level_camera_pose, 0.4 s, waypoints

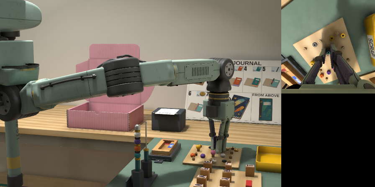R 243 342 1199, 0 100 0, 72 0 -69, 13. Camera 369, 0 14 99, 100 0 0
R561585550500600500572500431013

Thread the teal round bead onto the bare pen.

R561582550500600500572500431008
